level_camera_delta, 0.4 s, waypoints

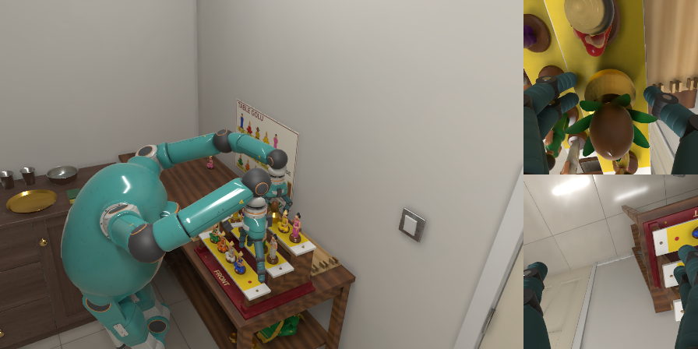R 15 702 881, 1 100 1, -30 0 95, 126, tips 0 -75 145, 12 75 146, -12 74 146. L 92 831 1306, 2 100 2, 95 -2 32, 67, tips 0 43 145, 12 -41 147, -12 -41 147. Base. Camera 1907, 2 45 89, 100 -5 0

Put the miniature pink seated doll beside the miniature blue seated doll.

R500500500t500499500i500500500m500500500 L498419502500500500501t500501500i500500500m500500500 B500500500
